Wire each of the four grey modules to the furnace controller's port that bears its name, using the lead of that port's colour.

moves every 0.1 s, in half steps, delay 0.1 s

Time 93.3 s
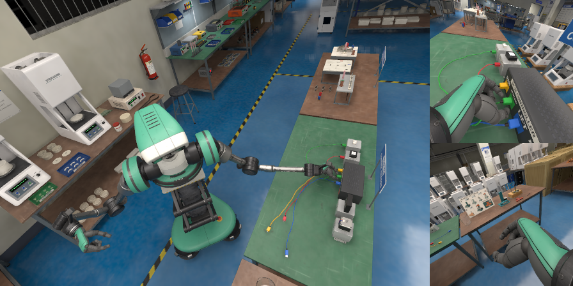C543 R342722348576561520526500403018t515524624i515570625m506543574r490540566l479539560e305758415 L635782450567568470463496407015t514475624i515432625m507457574r490459566l479461559e512758464

L489502509505512503500t500491500i500507500
L491502511505510503500t500489500i500511500
L496502507504506501500t500496499i500504499
L499500502t502482494i503517494m500500498r500500498l500500498
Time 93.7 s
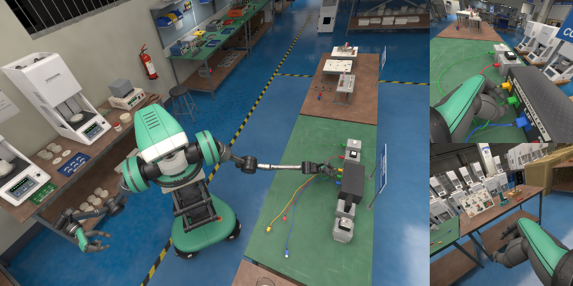C543 R342722348576561520526499403018t515524624i515570625m506543574r490540566l479539560e305758414 L633783452563571468455499410002t515466624i516440625m507457574r490459566l479461559e510760468

Lt500498500i500503500m500500501r500500501l500501500
Lt502489496i502511497m500500499r500500499l500500499
Lt501495498i501505498m500500498r500500498l500500499
Lt500497499i500502499l500499498
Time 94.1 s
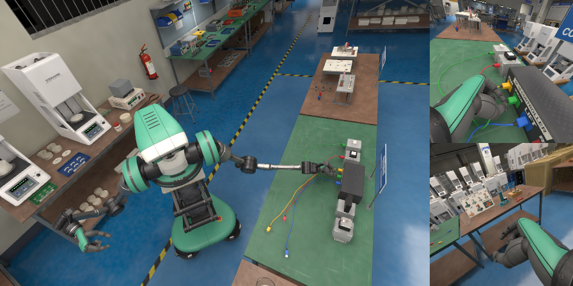C543 R342722348576561520526500403018t515524624i515570625m506543574r490540566l479539560e305758414 L633783452563571468455500411000t515461623i517446624m507457573r490460565l479461558e510760469

Lm500500498
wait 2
L506500492
L510500485498500499500
L513500480
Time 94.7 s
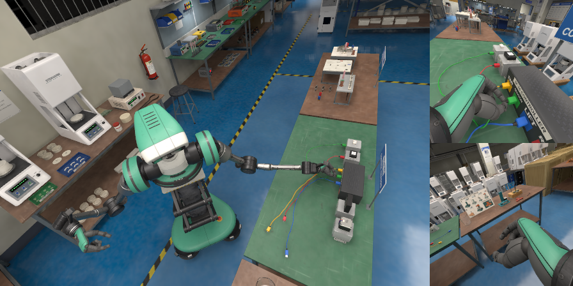C543 R342722348576561520526499403018t515524624i515570625m506543574r490540566l479539560e305758414 L633783452563571468455500411000t515461623i516446624m507457571r490460563l478460557e510760468

L515502481t502496499i501504499
L514500483t502496499i501506499m500500499r500499499
Lt501495499i501507498l501500499
Lt501495498i501509497m500500498r500500498
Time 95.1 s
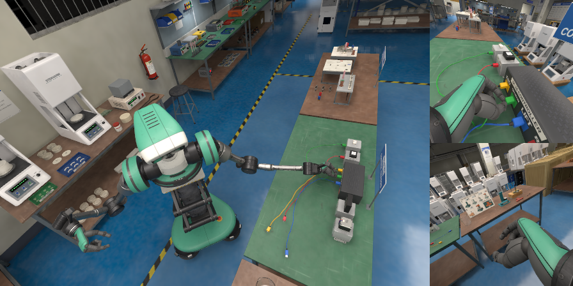C543 R341722349576561520526499404018t515524624i515570625m506543574r490540566l479539560e305758414 L634783451563571469456500410000t515459623i516443625m507457570r490459563l478460557e512758467

Lt502494498i502511496r500500498l500500498
L509502487t502493498i502512496m500500498
L507502490t502492497i502513495r500499498l500499499
L503502495t502492497i503514495m500500498l500499499e498500511
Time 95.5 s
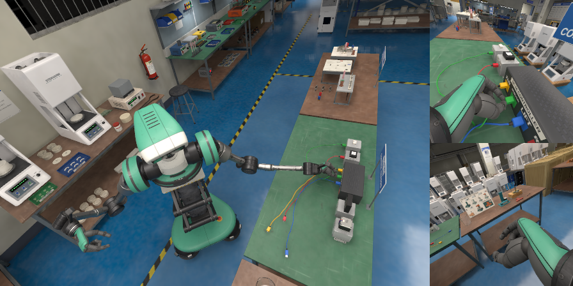C543 R342722349576561520526499403018t515524624i515570625m506543574r490540566l479539560e305758414 L634782450564571469456500410000t515457622i516443625m507456568r490459560l478460555e512758467

L501502498t502491496i503515494l500499499
L498500499498504499500t502490496i503516494m500499498r500499498l500500499
L499500497t501489495i502517493m500499498l500500498
Lt501488495i503518493m500499498r499499498
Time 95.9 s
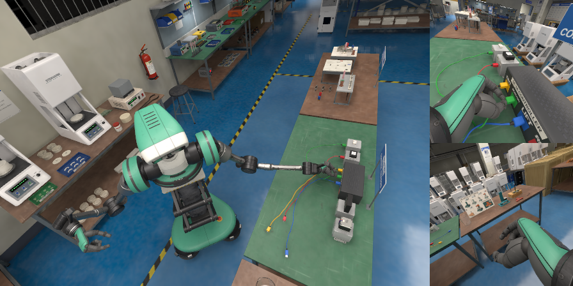C543 R342722348576561520526499403018t515524624i515570625m506543574r490540566l479539560e305758415 L634782451564570467455499411000t516456622i516443625m507456566r490458558l478459553e511759468

Lm500500498l500499498
Lr500500499
L501500498500500500500t500490496r500500499
Lm500500499
hold
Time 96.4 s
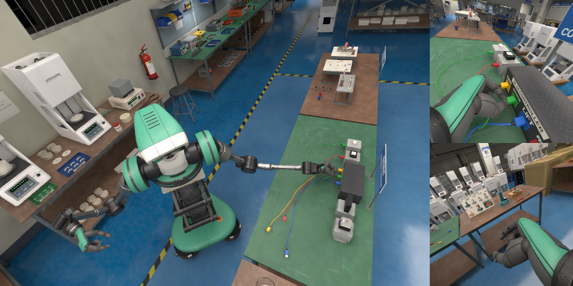C543 R342722348576561520526499403018t515524624i515570625m506543574r490540566l479539560e305758415 L634783451563570468455499411000t518456622i519444625m507455563r490457556l478458551e511759469

hold
L500500500500500500500
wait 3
Lt499488495
L501500498t499492496i500514494m500500501l500500501
L502500497501502498500t498504500i498503498m499501505r500502503l501502503
Lt497516502i497490500m499502508r500501505l501502507
Lt498519503i498485501m500500506r500502508l501501504
